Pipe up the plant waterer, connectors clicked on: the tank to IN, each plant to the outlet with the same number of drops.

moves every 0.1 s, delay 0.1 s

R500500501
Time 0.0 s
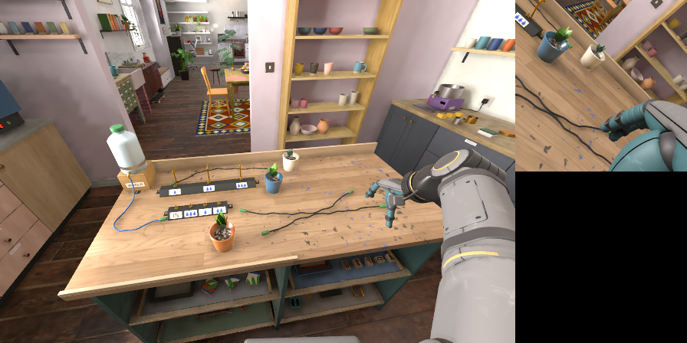C536 R575589337500600500496500600081t513490603i518589604m503590605e534547247 E499537

B500503500
B500509502
B499519503
B498530505
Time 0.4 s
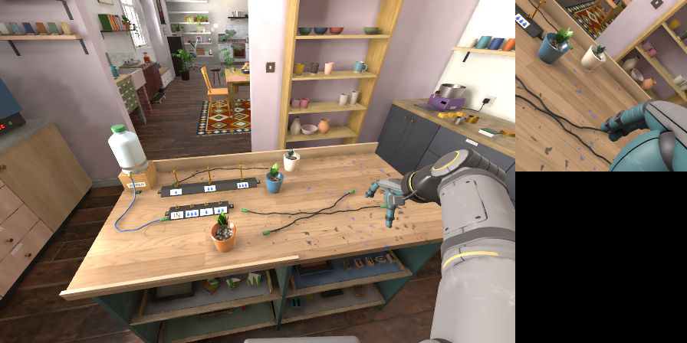C537 R575597337500600500497500600081t513490603i518589604m503590605e533555248 E499537

B498540506
B498548508
B497555510
B497561511
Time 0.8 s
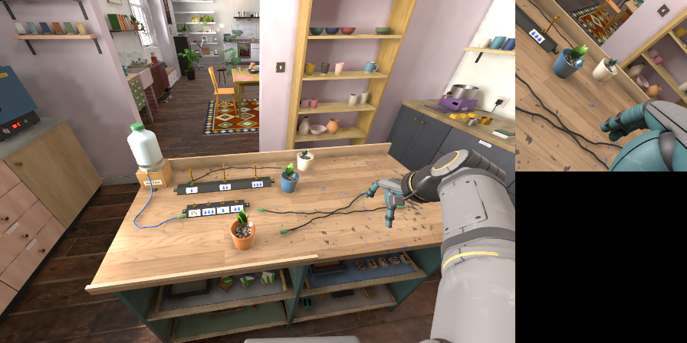C536 R574590335500600500497500600081t513490603i518589604m503590605e535548246 E499537

B497567511
B497571511
B496573512
B496574513
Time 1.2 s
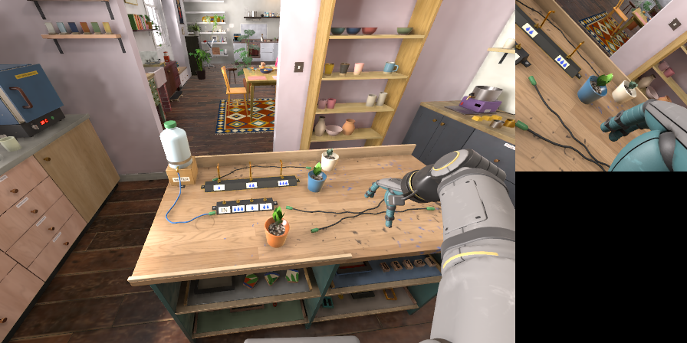C536 R574593339500600500497500600081t513490603i518589604m503590605e537550249 E499537

B496573513
B496571512
B496568511
B497563510
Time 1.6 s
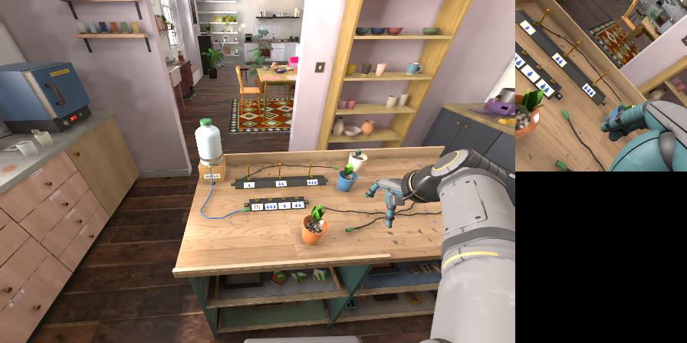C536 R573593337500600500498500600081t513490603i518589604m503590605e535551248 E499537

B497557510
R502500501 B498550509
B498542507
B499532505
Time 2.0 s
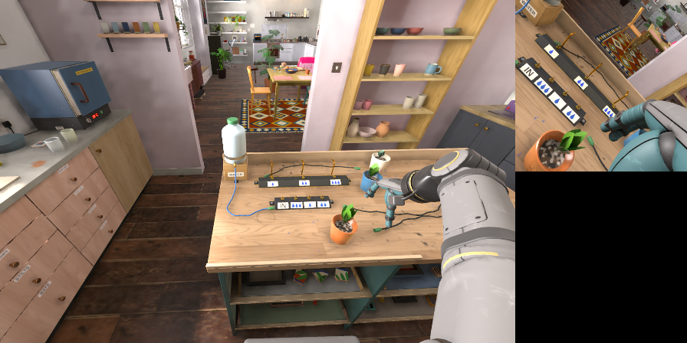C537 R573594337500600500497500600081t513490603i518589604m503590605e534552247 E499537

B499522504
B499512502
hold
hold
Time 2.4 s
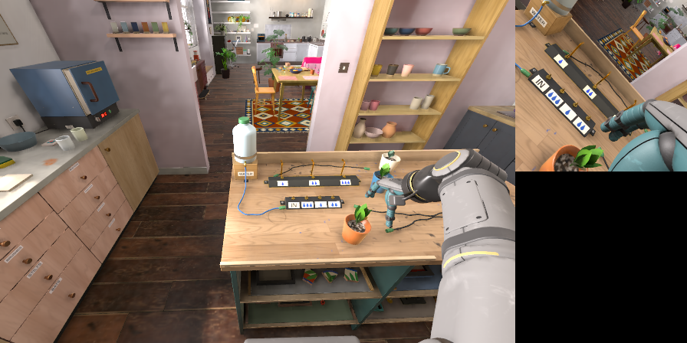C536 R575594338500600500498500600081t513490603i518589604m503590605e533552250 E499537

hold
hold
hold
E492506
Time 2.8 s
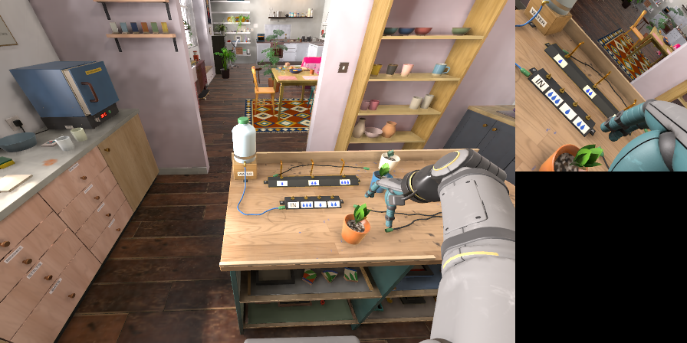C537 R576593339500600500497500600081t513490603i518589604m503590605e534551250 E499537

E468521
E439540
E416554
E414556
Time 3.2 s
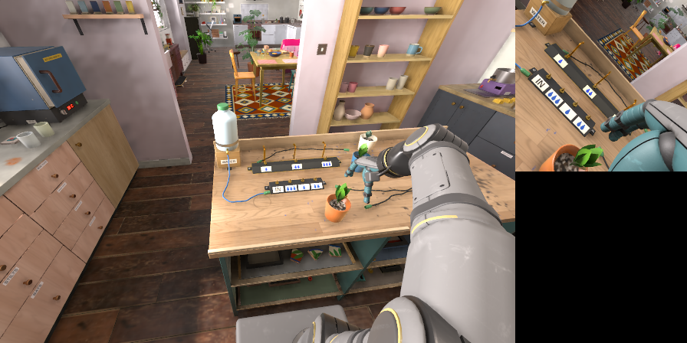C540 R565592347500600500488500599081t513490603i518589604m503590605e532550254 E491542

E434543
hold
hold
hold
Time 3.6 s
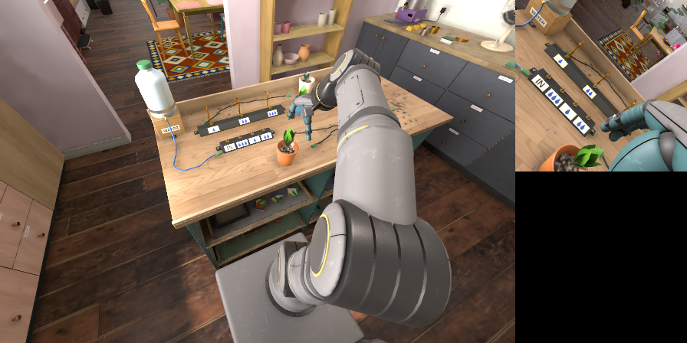C551 R527588362500600500460500591081t513490603i518589604m503590605e523546263 E476552

hold
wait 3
Rm500498500
Ri498500500m500483498
Ri496500500m500460486
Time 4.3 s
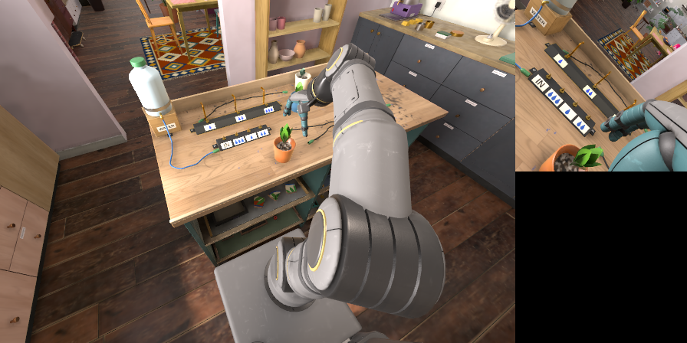C552 R527587367500600500457500590081t513490603i518589604m503589605e525545269 E475552

Ri496500500m501453466
Ri497500500m502467462
Rm502487472
Rm501497488
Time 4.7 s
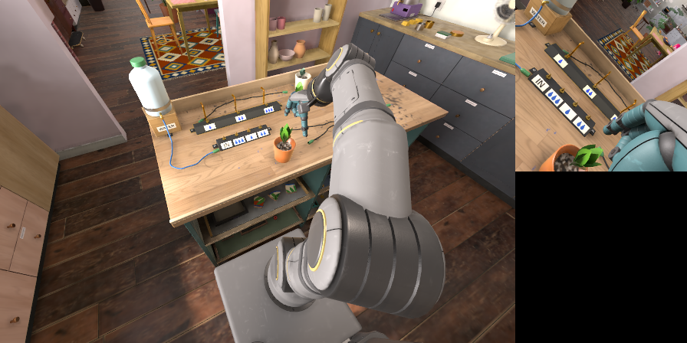C552 R527587367500600500457500590061t513490603i513589604m505538570e525545269 E475552

Rm500499496
Rt500501500i500499500
R498501501t500506501i500494501
R496502502499499500500t500509499i500489497
R490506505498498499500t500512494i500485489
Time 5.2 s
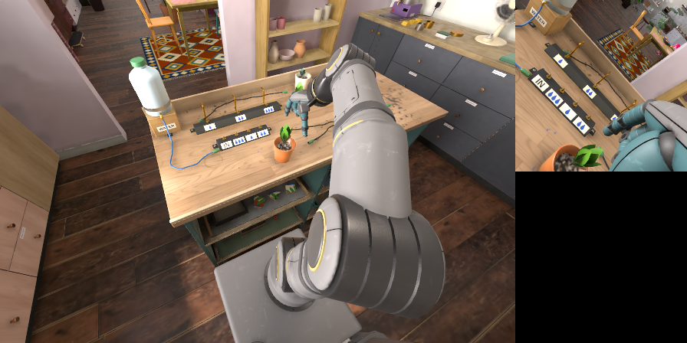C552 R527587367500600500457500590057t513492604i513586604m505536563e525545269 E475552

R483510509497496498500t500513488i500487487
R474517515496495497500t500511488i500490490
R465524521495493496500t500511492i500490496
R458530526495493495500t501511496i501491499
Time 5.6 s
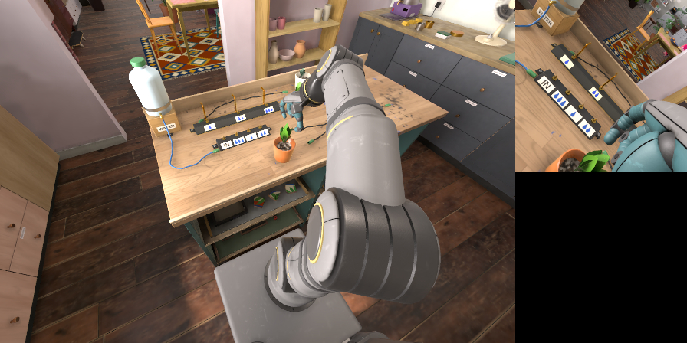C552 R522589369502600497454503589032t513508594i513568592m505536563e525544271 E475552

R454535530495492494500t501510499i501495500
R452537532497493492500t501503499i501495500
R451538532499494491500
R450539531501496491500t500499500
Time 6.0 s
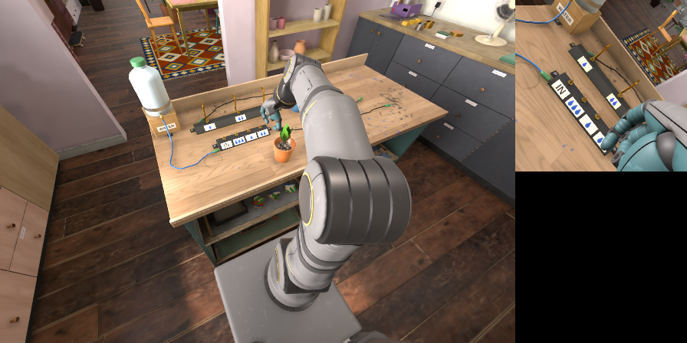C552 R509600378509599492448511584017t514518591i514559591m505536563e524544283 E475552

R449540530504497491500t500501500i500499500
R449540529506498490500t500503500
R449540527508498490500t500501500i500499500
R448540526511498489500t500505499i501494498m500500498
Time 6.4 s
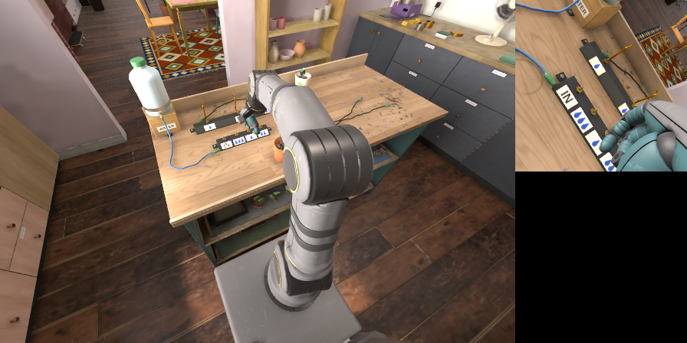C552 R494613382520598494446516583015t514519590i515557591m505536563e521547291 E475552

R448540525513498489500t500502500i499500500m500501500
R447541523515498489500t500501500i499502500
R448540521516498489500t500500501i499503501m500500501
R449539518517498489500
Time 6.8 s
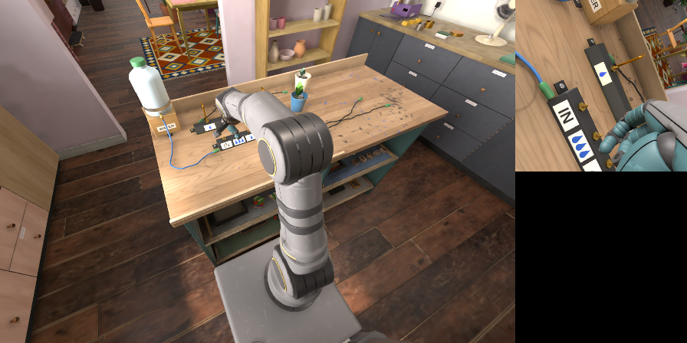C552 R478626390532595506446512583012t514522590i514556591m505537562e513551301 E475552

R451537516517497490500
R456533513516497491500
R463527510514497492500
R473520508511497494500
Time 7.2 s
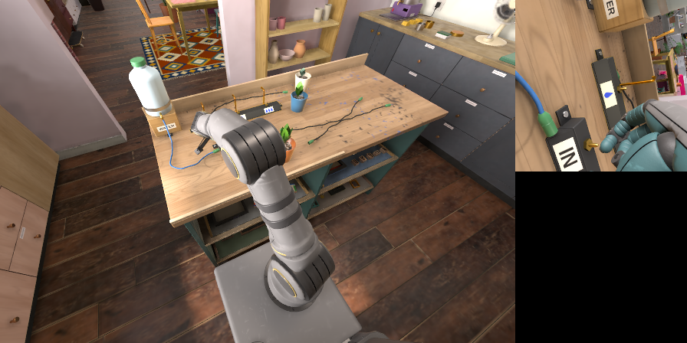C552 R464637395541589521445505584012t514522591i514557592m505537563e497559306 E475552

R482513505508498495500
R490507503
hold
hold
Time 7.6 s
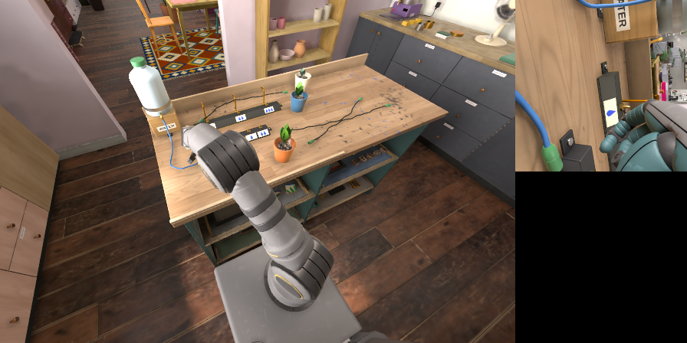C552 R453644399546582532443500583012t514522591i514557592m505537563e485565306 E475552

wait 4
R501499501
hold
hold
R501500501
hold
hold
R502503501501500501500
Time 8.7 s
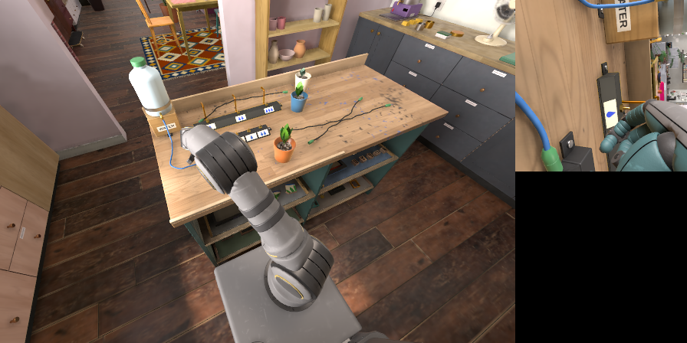C552 R452644399547582533443499582012t514522591i514557592m505537563e485566306 E475552

R503507502502500501500
R505515503504500502500
R506521504506500503500
R507526504507500503500
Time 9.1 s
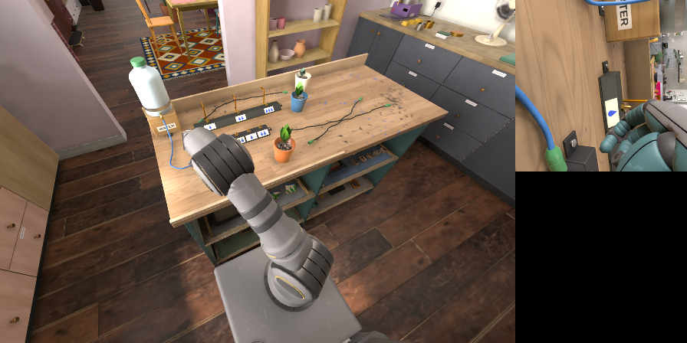C552 R456647399546582535443496582012t514522591i514557592m505537563e486566305 E475552

R506525504507500503500
R505522503505500502500
R503518502
R502513501
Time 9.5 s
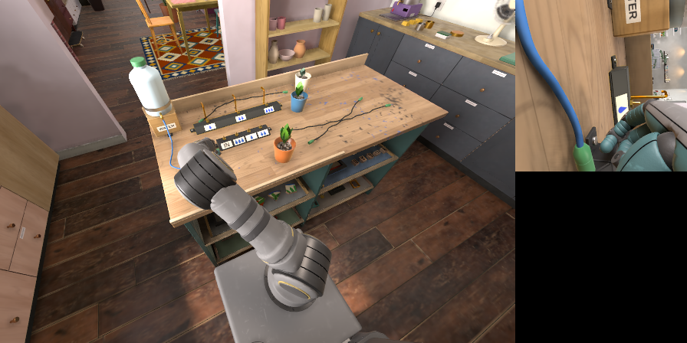C552 R455655401543580541444489582012t514522591i514557592m505537563e475572302 E475552

R501508501501500501500
hold
hold
hold
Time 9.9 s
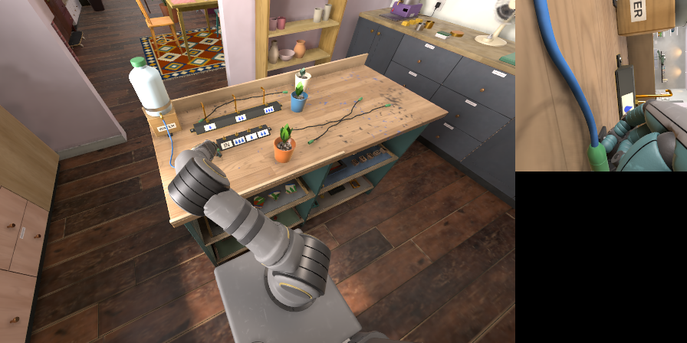C552 R455657402543580541444488582012t514522591i514557592m505537563e472576301 E475552

Rt501500500
Rt501503500i500497500
Rt501505500i501495500
Ri501495500
Ri501495500
Ri500495500
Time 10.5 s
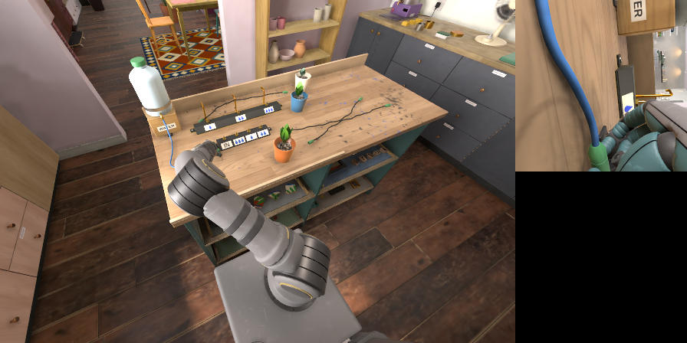C552 R455657402543580541444488582007t514526590i515553592m505536563e472576301 E475552

Rt501500500i499500500
Rt501505497i501493496m500500499
Rt502513492i503485490m500500497
Rt503516491i504483489
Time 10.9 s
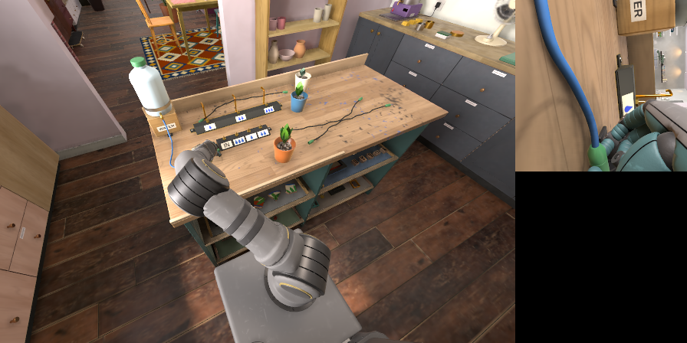C552 R455657402543580541444488582004t514527590i515551592m505536562e472576301 E475552

R500498500t502511494i503487492m500500497
R500494500t501509497i501490495m500500497
R501488500t501509497
R501482501t501509496m500500497
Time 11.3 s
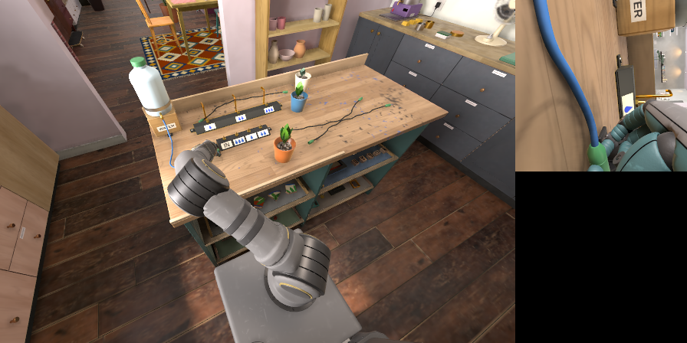C552 R455657402543580541444488582003t515527589i515550591m505536559e472576301 E475552

R501479500
R501477501
R501481500m500500498
R501486500
